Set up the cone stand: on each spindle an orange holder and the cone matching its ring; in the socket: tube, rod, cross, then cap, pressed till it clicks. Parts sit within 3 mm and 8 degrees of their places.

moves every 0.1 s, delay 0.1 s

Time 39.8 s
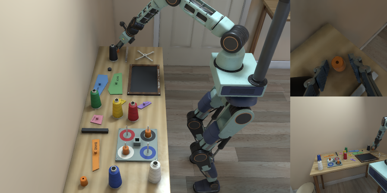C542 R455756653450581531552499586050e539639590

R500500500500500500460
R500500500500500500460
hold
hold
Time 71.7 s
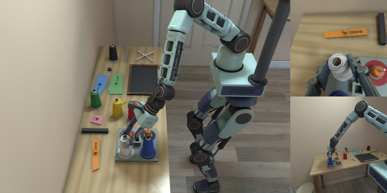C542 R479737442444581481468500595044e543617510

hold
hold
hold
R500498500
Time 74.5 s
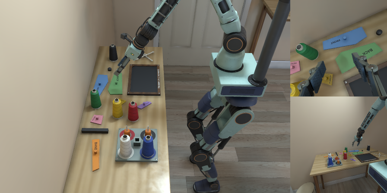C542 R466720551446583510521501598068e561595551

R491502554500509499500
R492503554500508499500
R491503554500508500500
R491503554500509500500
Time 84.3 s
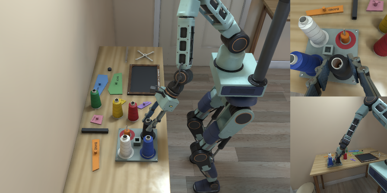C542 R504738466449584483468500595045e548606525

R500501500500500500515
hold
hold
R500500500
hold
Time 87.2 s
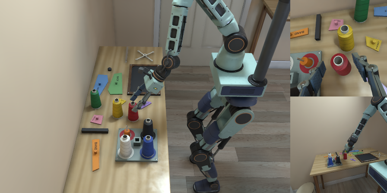C542 R487738498442581491485500599068e547605543

R498509500
R498507500
R498504500
hold
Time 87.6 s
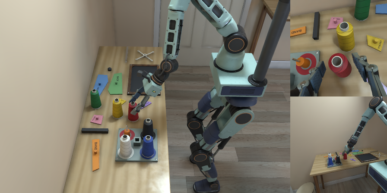C542 R486741498442581491485500599068e544608543

hold
R500500500500499500460
R500501500500499500460
R500501500500500500460
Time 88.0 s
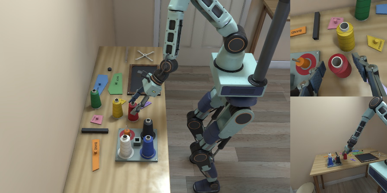C542 R486741498442581491484500599068e544608544

hold
hold
R500500500500500500460
R500500500500500500460
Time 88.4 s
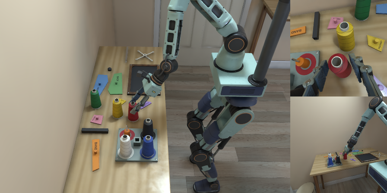C542 R486741498442581491485500599045e544608543

R500500500500500500490
R500500500500500500490
R500500500500500500490
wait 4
R500492499
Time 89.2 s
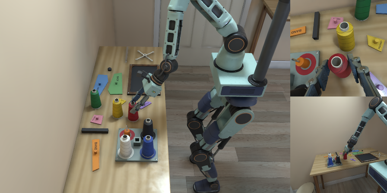C542 R486741498442581491485500599045e544608543

R500483499
R499472495501502500500
R498464488501504500500
R495462476500506500500
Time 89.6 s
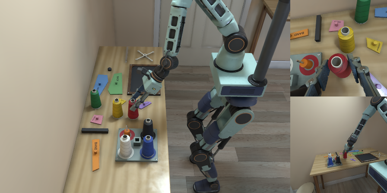C542 R486734497442581492486500599045e550602541

R492465466500507500500
R491471459500507500500e505498481
R491477456500507500500
R492486459500506500500
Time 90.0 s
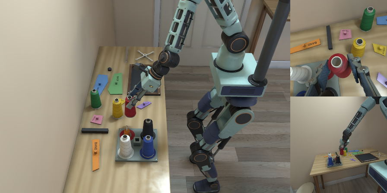C542 R483719483441581497495500600045e558597532

R493494463499505500500
R495504476
R497510489
R499508497
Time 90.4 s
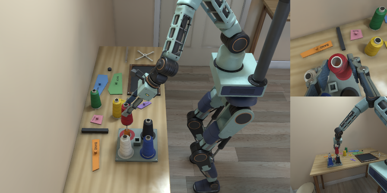C542 R479717467442581502503500600045e552603523

hold
hold
R500499500
hold
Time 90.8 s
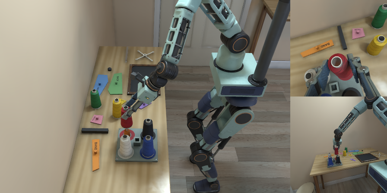C542 R479718467441581501502500600045e552603523

R500502500
R500504500500500501500
R500507500
R500510500
R500515501
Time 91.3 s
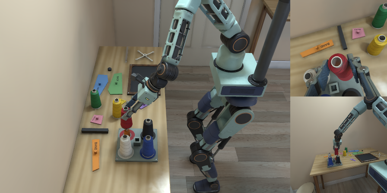C542 R479720467441580501502500600045e550604522

R500521501
R501525501
R501526500
R500523500
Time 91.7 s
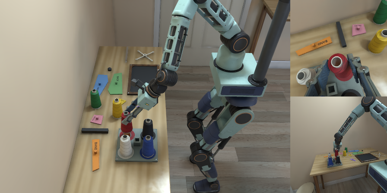C542 R479730467441581501502500600045e546610519

R500518500e490512498
R501513501
R500508501
hold
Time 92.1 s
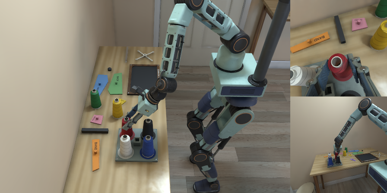C542 R479737467441581501503500600045e543613518

hold
R500501500499500500515
hold
hold
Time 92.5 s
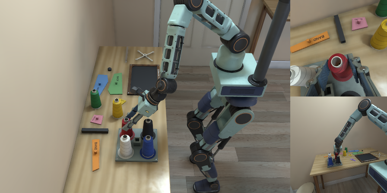C542 R479738467441580501503501600046e543614518

R500500500
R501498500
R502489500
R503479500499502499500
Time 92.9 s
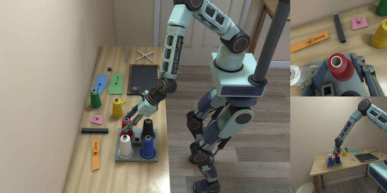C542 R480738467441581501503501600060e544613518

R503477500495507499500
R502481501492512499500
R501486501490515498500
R500488500489516498500
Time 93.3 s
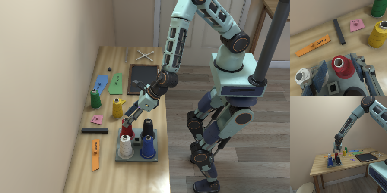C542 R481729467442581501512508599060e547608520

R499489500489515499500
R499490501490515499500
R499490501490516498500
R498490501490516498500
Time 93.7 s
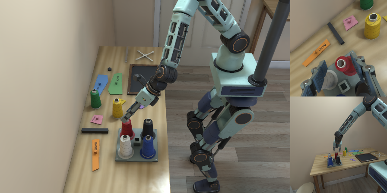C542 R481724468444583501538524589060e550605523

R497490501489516498500
R497491501490515499500
R496491502490515499500
R495491502490516498500
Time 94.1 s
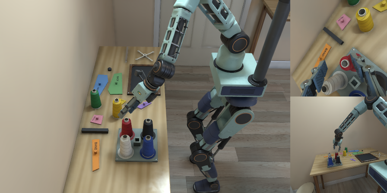C542 R479720468446584501556535575060e551604524

R494492502490516498500
R493494502491516498480e497501505
R492495502491516499500e496502505
R491497503490516499500e497502503
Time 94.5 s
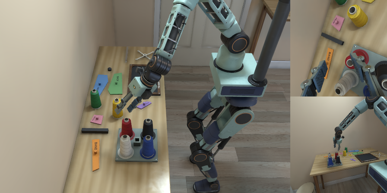C542 R477716469448586501573543554060e551603526

R491497503490516499500
R490498503491516498500
R490500502491516498500
R490501502491516499500
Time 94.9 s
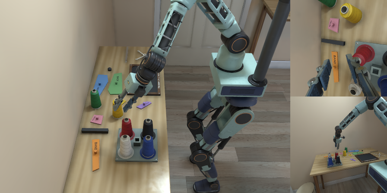C542 R473715470451587501584547527040e550604528

R491501503491516499500
R491502503491517498500
R490503503492517498500
R491504502492516499500
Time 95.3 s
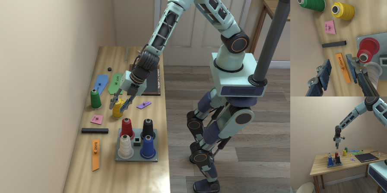C542 R469716471453588501588547499040e548606528

R491505501492516499500
R492505502491517499500
R492505502491517499500
R493506502492516499500
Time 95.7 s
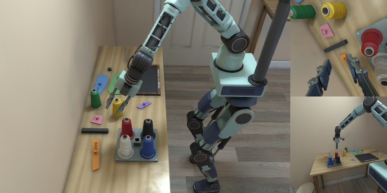C542 R465718472455589501585543471040e545608527

R493507501492516498500
R494508501492517498500
R493508502492517499500
R494509501492517499500e493507499
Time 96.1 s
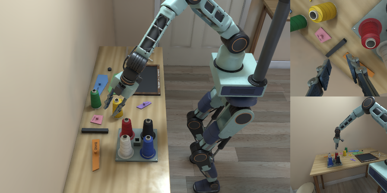C542 R462720473458591501575536445040e543611525

R495509501492517499500
R496509501493517499500
R497509501493517498500
R496509501493517498500
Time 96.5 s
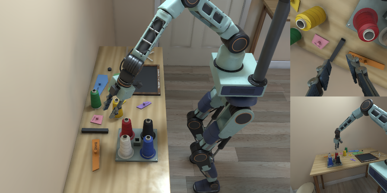C542 R459724473460591501559527424040e541613524

R496510501493517499500
R497510500493517499500
R497510500493517499500
R497510501493517499500
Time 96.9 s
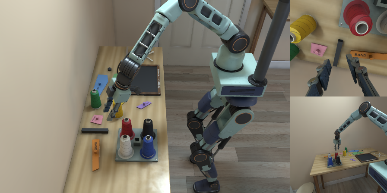C542 R458729474462593501537516408040e539616522

R498510501493518498500
R498510500493517498500
R497514501494516499500
R497517500495515499500
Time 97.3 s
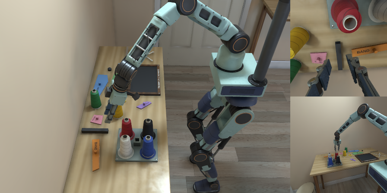C542 R456733474465594501512505401040e537619520

R498519500497509499500
R499518500498504500500
R499511501
hold
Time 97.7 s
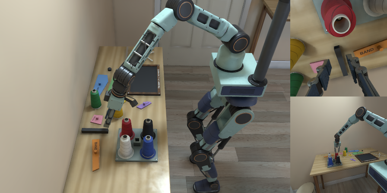C542 R455741474466594501497500400040e535624518

hold
R498511500500499500500
R496522499500499501500e492514499
R495526499500499501500e491517496
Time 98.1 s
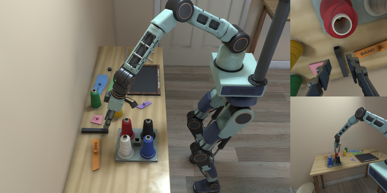C542 R455743474466594500497499400040e534625517

R495522500
R497517500
R498512500
R499508500
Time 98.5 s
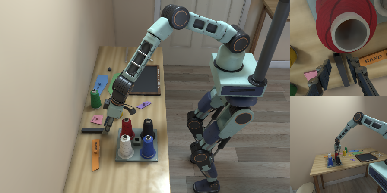C542 R453754474465594500498499400040e530632515

R499507500
hold
R500501500
R500500500500500500460
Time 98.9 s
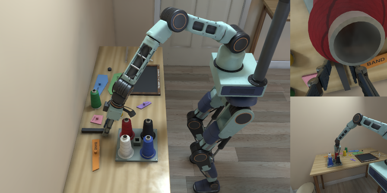C542 R453756474465594500498499400040e530634515

hold
hold
hold
hold
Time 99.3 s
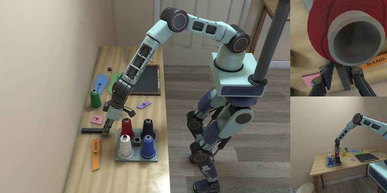C542 R453756474465594500498499400022e530634515

hold
hold
hold
R500491500
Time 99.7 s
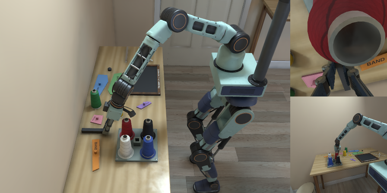C542 R453756474465594500498499400017e530634515

R501481500
R501468500497502497500
R502460499494506494500
R501459499491509491500
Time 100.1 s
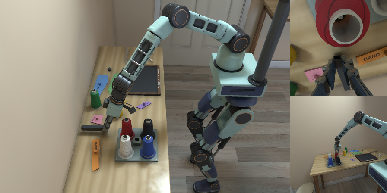C542 R453749474466594499497498400017e531629518

R503465499490510490500
R503469499489511489500
R503469498488511489500
R504469497488511489500e497500523
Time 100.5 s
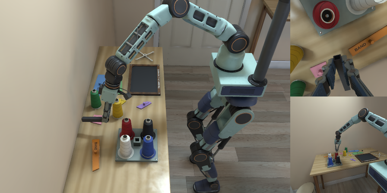C542 R454733473479597489481485403017e531625528

R505469497489511489500
R506470497489511488500
R507470497488511488500
R509471497488511489500
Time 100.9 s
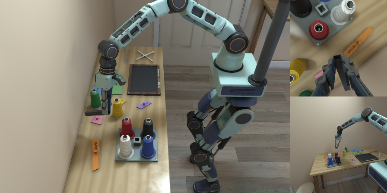C542 R456719472492596475461474412017e531624536

R510471496489511489500
R511472495489511489500
R512472494489511489500
R515473495489511489500
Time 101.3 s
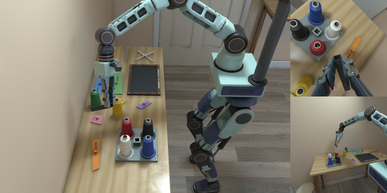C542 R461706470502591458443467425017e532622543

R517474494488511489500
R519476493488511489500e507492522
R521478492489510489500
R523481491489510488500
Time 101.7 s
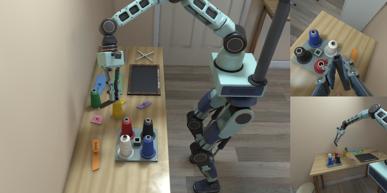C542 R468695468508581442426466442017e536618552

R525484490488511488500
R527490490488511489500
R527497490489511489500
R524508491489511489500
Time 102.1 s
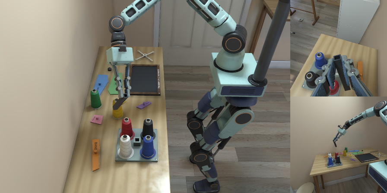C542 R479688464510568428412471461017e541614561

R521518492488510489500
R515524495488510488500
R510526496488511488500e488533531
R507528496489511489500e487541532
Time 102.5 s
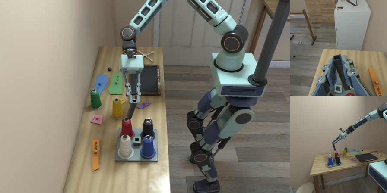C542 R488695460507553416404482481017e541618571

R505530498489511490500e488546531
R503535499490509491500e488551527
R502539499492508492500e488555522
R502533499
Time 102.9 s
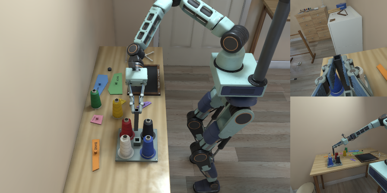C542 R490709459500538407400496498017e536639584

R501523500499501499500
R501512500
hold
hold
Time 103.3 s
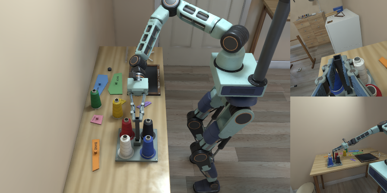C542 R491720459498534406400500502017e533651588

hold
R499503500501501501500
R499507500
R500508500500501501500
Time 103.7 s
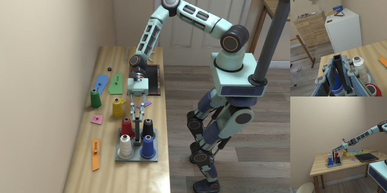C542 R491720459497535406400499503017e533651588

R500509500
R500510500
R500512500
R500514499
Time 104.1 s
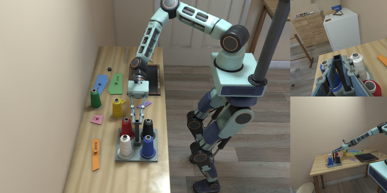C542 R491724459496534406400498503017e532654588

R500514499
R500510499500500500500
R500508499
R500504499
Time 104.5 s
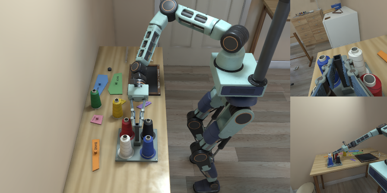C542 R490730459496535406400498503017e531658588

hold
hold
R500501500500500500514
hold
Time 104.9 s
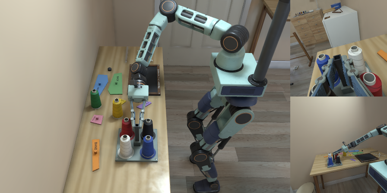C542 R490731459496535406400498503017e531659588

hold
hold
R500500500
hold
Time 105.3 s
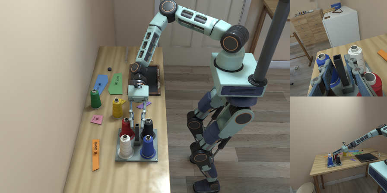C542 R490731459496535406400498503031e531659588

R500497505
R501491514
R500487526501500500500
R499487538503500500500
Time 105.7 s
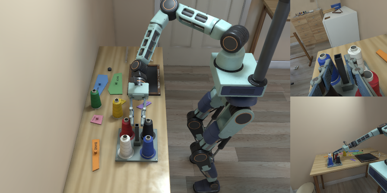C542 R491728465496536407400498504031e534655591

R497490546508500500500
R496494551512499499500
R495499552515499499505
R494503553518500499500e518452487
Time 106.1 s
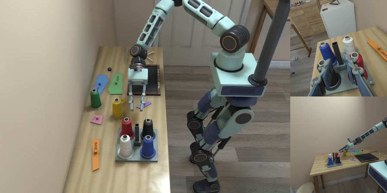C542 R489725483496547412400498503031e541640593

R494505553519500499500
R493506553519500499500
R493507552519499499500
R493508552519499500500
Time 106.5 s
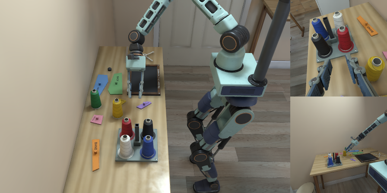C542 R487726506496569428400499504036e548621587

R492509554520500500500
R493508553519500499500
R492508552519500499500
R492508553520500499500e500491483
